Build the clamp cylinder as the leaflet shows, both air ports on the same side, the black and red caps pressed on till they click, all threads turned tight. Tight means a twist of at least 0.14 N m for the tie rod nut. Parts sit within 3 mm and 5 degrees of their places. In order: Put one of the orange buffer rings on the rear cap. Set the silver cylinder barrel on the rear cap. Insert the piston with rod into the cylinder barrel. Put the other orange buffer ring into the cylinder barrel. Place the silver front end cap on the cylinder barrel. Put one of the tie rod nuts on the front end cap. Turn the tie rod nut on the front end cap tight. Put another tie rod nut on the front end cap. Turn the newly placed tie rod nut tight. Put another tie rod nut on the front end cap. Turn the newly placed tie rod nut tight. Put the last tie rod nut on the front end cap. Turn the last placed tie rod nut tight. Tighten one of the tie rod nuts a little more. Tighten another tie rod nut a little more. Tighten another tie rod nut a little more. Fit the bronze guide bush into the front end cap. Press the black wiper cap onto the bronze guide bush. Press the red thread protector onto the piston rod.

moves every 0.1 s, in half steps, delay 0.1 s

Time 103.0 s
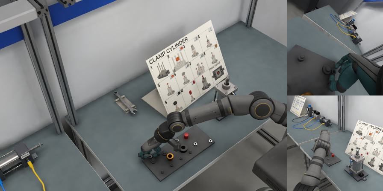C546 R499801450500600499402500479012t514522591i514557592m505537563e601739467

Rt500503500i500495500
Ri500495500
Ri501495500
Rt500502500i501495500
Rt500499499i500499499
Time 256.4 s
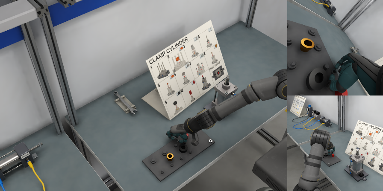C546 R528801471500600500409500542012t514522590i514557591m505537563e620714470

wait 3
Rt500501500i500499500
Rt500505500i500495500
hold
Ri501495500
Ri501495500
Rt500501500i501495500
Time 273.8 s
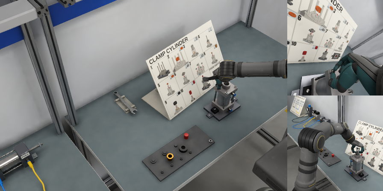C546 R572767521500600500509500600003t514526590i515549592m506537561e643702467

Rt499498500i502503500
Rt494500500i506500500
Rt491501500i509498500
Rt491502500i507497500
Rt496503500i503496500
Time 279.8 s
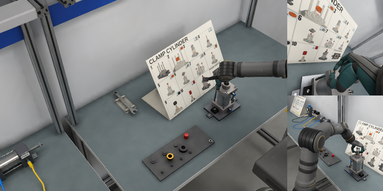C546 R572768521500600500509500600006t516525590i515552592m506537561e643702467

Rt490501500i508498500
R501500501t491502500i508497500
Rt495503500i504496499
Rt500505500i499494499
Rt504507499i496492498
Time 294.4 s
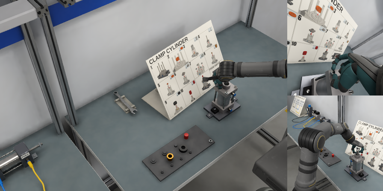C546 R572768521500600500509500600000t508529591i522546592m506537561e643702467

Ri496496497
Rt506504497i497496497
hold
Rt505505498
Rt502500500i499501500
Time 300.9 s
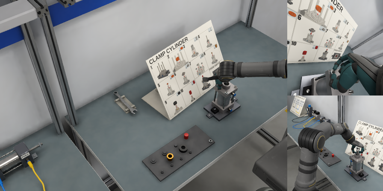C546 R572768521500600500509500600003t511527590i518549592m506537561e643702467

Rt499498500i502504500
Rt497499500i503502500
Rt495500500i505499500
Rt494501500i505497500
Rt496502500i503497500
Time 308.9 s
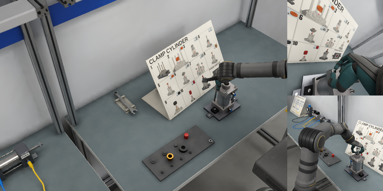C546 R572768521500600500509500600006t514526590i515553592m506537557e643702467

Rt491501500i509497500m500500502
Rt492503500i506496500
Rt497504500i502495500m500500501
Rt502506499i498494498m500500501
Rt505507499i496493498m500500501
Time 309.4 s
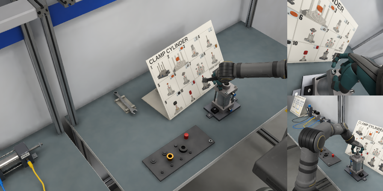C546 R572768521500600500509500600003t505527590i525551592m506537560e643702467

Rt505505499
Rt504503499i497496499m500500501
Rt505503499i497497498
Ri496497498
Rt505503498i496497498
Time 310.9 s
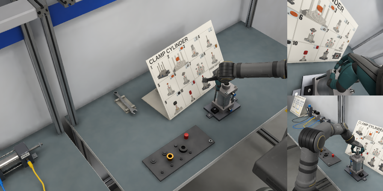C546 R572768521500600500509500600008t515525590i516555591m506537561e643702467

Rt490502500i509496500
Rt494503500i505496500
Rt499505500i499494499
Rt504507499i496493498
Rt505507499i496493498
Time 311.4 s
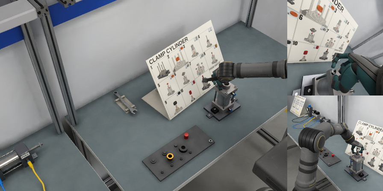C546 R572768521500600500509500600001t506529590i524549591m506537561e643702467

Rt505504499i497496499
hold
Ri496497498
Rt505503498
Rt505503498i496496498
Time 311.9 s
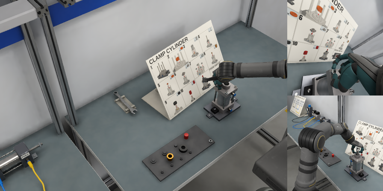C546 R572768521500600500509500600000t509530590i521549592m506537561e643702467

Rt506503498
Ri497496498
Rt504504498
Rt503504498
Rt501497500i499502499
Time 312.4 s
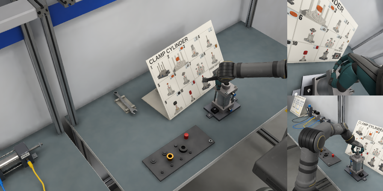C546 R572768521500600500509500600002t513529590i516550592m506537561e643702467

Rt501496499i500505499
Rt499496500
Rt496498500i504503500
Rt493500500i507499500
Rt491502500i508497500
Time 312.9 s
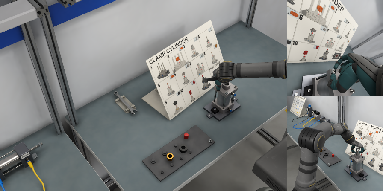C546 R572768521500600500509500600008t512525590i518554592m506537561e643702467

Rt493503500i505496500
Rt498504500i501495500
Rt503506500i497494499
Rt505507499i496493498
Rt505505499
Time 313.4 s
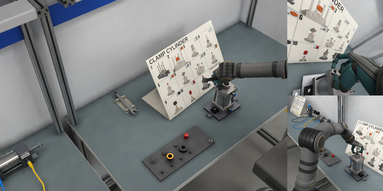C546 R572768521500600500509500600000t506530590i523548591m506537561e643702467

hold
Ri497496498
hold
hold
Rt504503498
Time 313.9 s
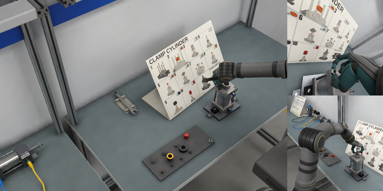C546 R572768521500600500509500600000t507530590i522549592m506537561e643702467

hold
hold
Rt504504498
Rt502504498i498496498
Rt500500499i500500499
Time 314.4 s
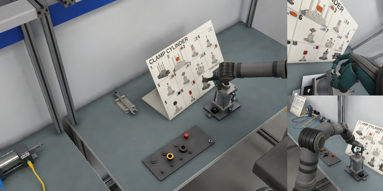C546 R572768521500600500509500600001t509529590i521549592m506537561e643702467

Rt498497499i502503499
Ri502504500
Rt501497500i500504500
Rt504497500i496503500
Rt507498501i494503500
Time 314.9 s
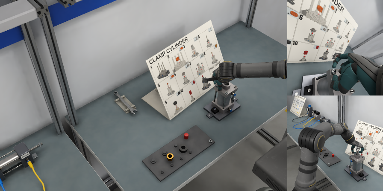C546 R572768521500600500509500600006t508526589i522553592m506537561e643702467

Rt501500500i499500500
Rt500500501i500501500
Rt502498501i497501500m500500501
Ri495502500
R501496501t503497500i496502500
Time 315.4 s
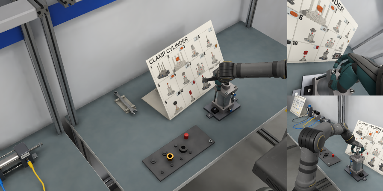C546 R572768521500600500509500600009t512524591i517555592m506537562e643702467

R501480501i498502500
R501458501
R500428503t500499500
R500414500
R499418493500498500500
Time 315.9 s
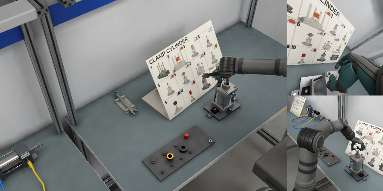C546 R572760521500600500509500600012t514522590i514557592m506537562e644702466

R499440482500494500500
R496478463500490500500
R492516444500484500500
R489548423501478499500
R487566409500472500500
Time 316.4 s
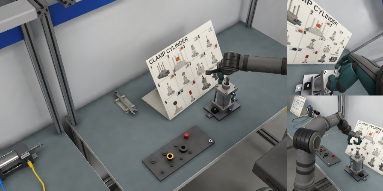C546 R571753513500600500502500600012t514522590i514557592m506537562e647700463

R487576398500468500500
R487580398500468500500
R487580395500468500500
R486580396500470500500
R486580396497470500500
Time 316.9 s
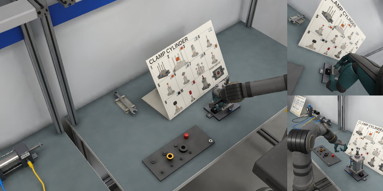C546 R567770490500600501478499598012t514522590i514557592m506537562e650700458

R487582403497470500500
R489584420497474500500
R494584443500482500500
R497574470
R500556489499496501500
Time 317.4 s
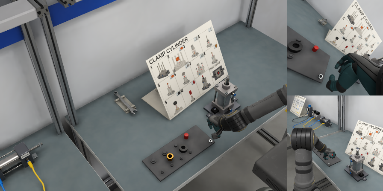C546 R564789472500600501460499592012t514522590i514557592m506537562e645701459

R500530500
hold
R501502501500500500500
hold
hold
R500498503
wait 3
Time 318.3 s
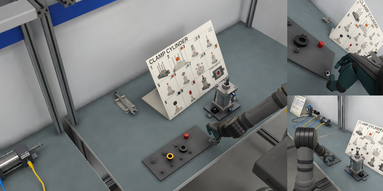C546 R564794471500600501459500591012t514522590i514557592m506537562e640702460

hold
R499504501
R499508501
R497512500
R497512500
R497514500
R496512501
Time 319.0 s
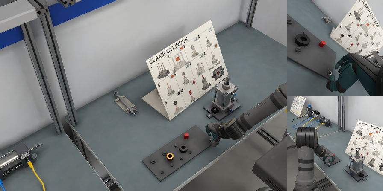C546 R564797471500600501459500591012t514522590i514557592m506537562e639703460

R497512503
R499512501
R501514501
R501512501
R501510501
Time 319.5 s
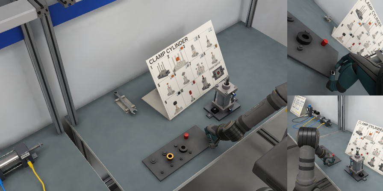C546 R563800470500600501459500591012t514522590i514557592m506537562e636703461

R501508501
R501506501
R500506503
R500506503
hold
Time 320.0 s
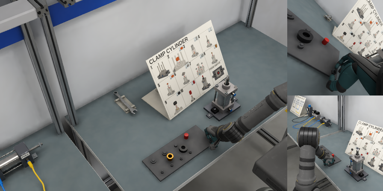C546 R563801471500600501459499591012t514522590i514557591m506537562e635704461

R501498501
hold
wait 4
Rt500505500i500495500
hold
hold
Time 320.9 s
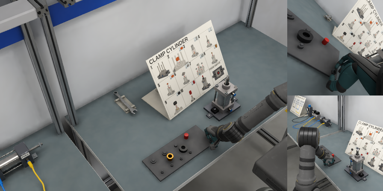C546 R563801470500600501459499591011t514522590i514556591m506537562e635704461

Ri500495500
Ri500495500
Rt500501500
Rt500499500i500499500
Rt500500499i500498499
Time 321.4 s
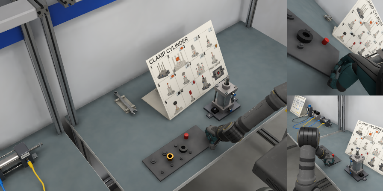C546 R563801471500600501459500591004t514526591i515550592m506537562e635704461

R501502501t501502498i501497498m500500497
hold
Rt501504499i501496499
Ri500497499m500500497
hold
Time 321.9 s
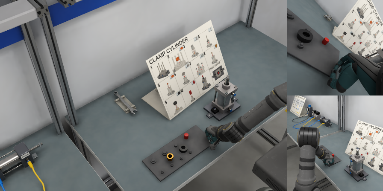C546 R563801471500600501459500591003t515526590i516549591m506537559e635704461

R500502500i500497499m500500497
Rm500500497
hold
hold
hold
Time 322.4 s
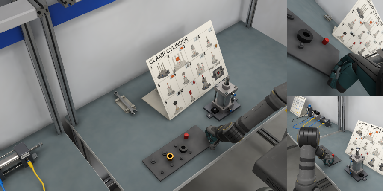C546 R563801470500600501459499591003t515527590i515549591m506537555e635704461

R501482501
R500460503
R502426509497502500500
R508404517497506500500
R514384527500514500500
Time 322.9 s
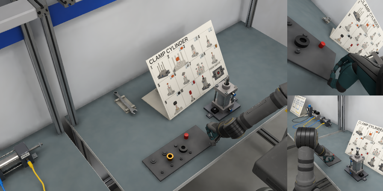C546 R563793471500600500460500592003t515527590i515549592m506537555e639702460

R521378535500518500500t500504499i501496499m500501499
R522374539500522500500
R524374543499522499500
R525376545500524497500
R526380546500524497500
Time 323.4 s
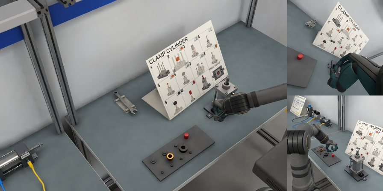C546 R568766479500600499474500596003t515527590i516548592m506538554e653699455

R529392552500522500500
R532408558500522500500
R536440562500518500500
R538468568501516499500
R547490584501518499500
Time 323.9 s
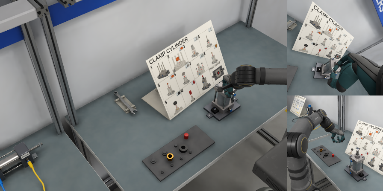C546 R575745490500600499490501599003t515527590i516548592m506538554e658699454

R557498600500520500500
R563500610500522500500
R565504609500520500500
R554518591500518500500
R541538571500514500500i500495497
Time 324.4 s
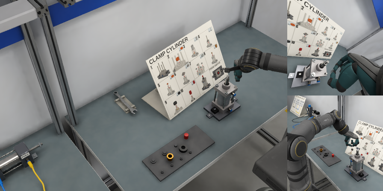C546 R588745512500600499505501600003t515527590i516548592m506538554e661699453

R525562542
R510580520
R504576507
R501560501
R501532501
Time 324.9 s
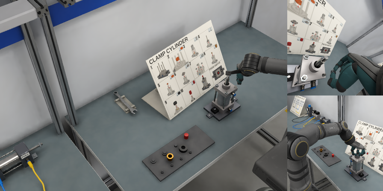C546 R593759519500600499510501600003t515527591i515548592m506538554e660699454

R500514500500500500500
hold
hold
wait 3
R500502503
R499506501
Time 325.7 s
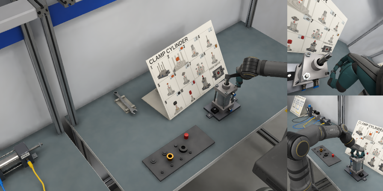C546 R593762519500600499510501600003t515527591i515548592m506538554e659699455

R497512503
R496512501
R494512503
R496512501
R499514501
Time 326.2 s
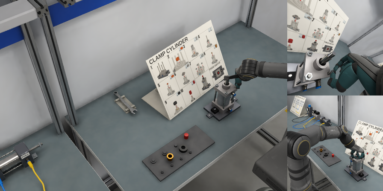C546 R592765519500600499510501600003t515527591i515548592m506538554e658699456

R501514501
R501512501
R500510503
R500506503
R500506503
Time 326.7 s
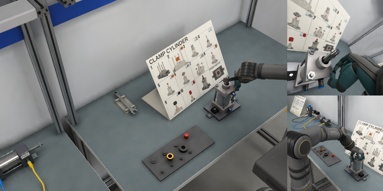C546 R592767519500600499510501600003t515527591i515548592m506538554e658699456

R501506501
hold
R501506501
R500498503
hold
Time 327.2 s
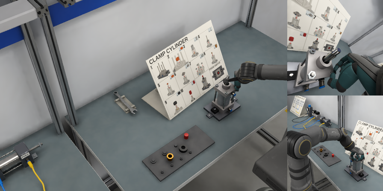C546 R592768519500600499510501600004t515526591i515548591m506538554e658699456

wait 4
Rt500502499i500499499m500500501
Rt500498500i500504500m500500502
Rt499497500i501505500
Rt496498500i504503500m500500502
Rt493500500i507500500m500500502
Rt491502500i508497500m500500502
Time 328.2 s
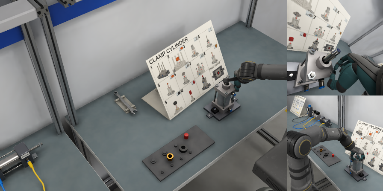C546 R592768519500600499510501600008t514524591i517552592m506538556e657699456

Rm500500502
Rt498504500i501495500
Rt503506499i497494499
Rt505508499i496492498m500500501
Rt505505499
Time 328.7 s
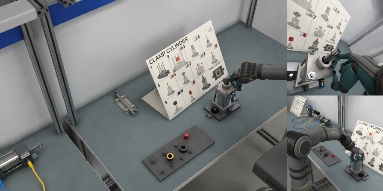C546 R592768519500600499510501600002t506527591i523547592m506538558e657699456

Rt505504499i497496498
hold
Rt506504498i496497497
Rt506504498i496497497
Rt506504497i496497497
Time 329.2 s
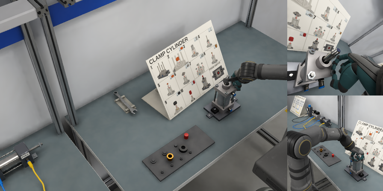C546 R592768519500600499510501600001t509528591i521546592m506538559e658699456

Rt506504497i497496497
Rm500500501
Rt504505498
Rt502499500i499501500
Rt503498500i499505500
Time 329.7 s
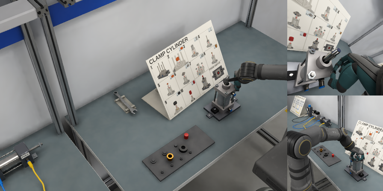C546 R592768519500600499510501600003t514526591i516547592m506538560e658699456

Rt502497500
Rt499499499i502504499
R501502501t494500500i506501500
Rt490502500i508498500
Rt490502500i507497500
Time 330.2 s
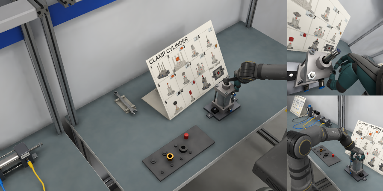C546 R592768519500600499510501600008t514524590i518553592m506538560e657699456

Rt495503500i503495500
Rt501505499i499494499
Rt505507499i496492498
Rt506506499i496494498
hold
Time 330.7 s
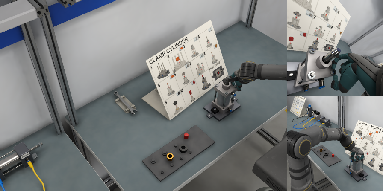C546 R592768519500600499510501600001t507528590i523546592m506538560e658699456

hold
Rt505504498i497496497
Rt506503498i496496497
Rt507503498
Ri497496497
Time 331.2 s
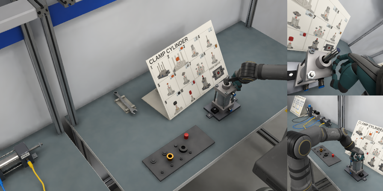C546 R592768519500600499510501600001t509528591i520547592m506538560e658699456

Rt506505498i498496498
Ri498496498
Rt503500500i498501500
Rt502499499i499503499
Rt501498499i499505499
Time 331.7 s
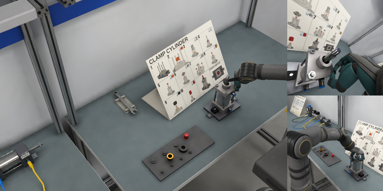C546 R592768519500600499510501600004t515526591i515548592m506538560e658699456

Rt499498499i500504499
Rt495499500i504502500
Rt492500500i508499500
Rt491502500i509497500
Rt493503500i505496500
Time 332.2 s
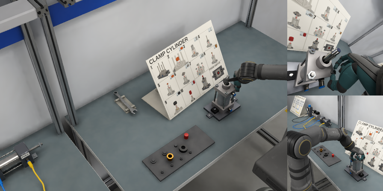C546 R592768519500600499510501600008t512524591i519552591m506538560e658699456

Rt498505500i500495500
Rt503507499i497493499
Rt505507499i496493498
Rt505504499
Rt505503499i497496498
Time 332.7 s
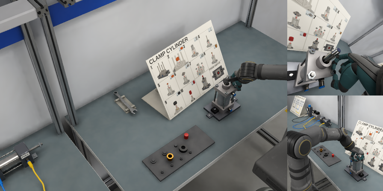C546 R592768519500600499510501600000t507529591i522546592m506538560e658699456

hold
Rt505503498i496497497
Rt505503498
Rt506504498i496496498
Rt506504498i497496498
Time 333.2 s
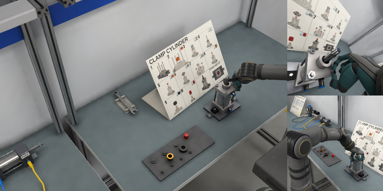C546 R592768519500600499510501600002t510528591i519547592m506538560e658699456

hold
Rt505505498
Rt502499500i500502500
Rt502497499i500505499
Rt501497499
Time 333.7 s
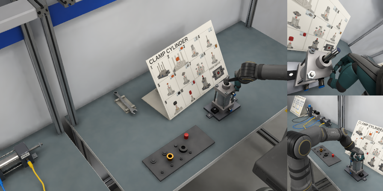C546 R592768519500600499510501600004t515526591i515548592m506538560e658699456

Rt497499500i502503500
Rt493500500i506500500
Rt490502500i509497500
Rt492502500
Rt496504500i502495500
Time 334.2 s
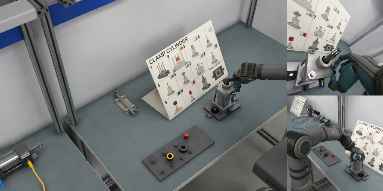C546 R592768519500600499510501600007t510524591i521552592m506538560e658699456

Rt502506499i498494499
Rt505507499i496493498
Rt505505499i496494498
hold
Rt505504499i497496498
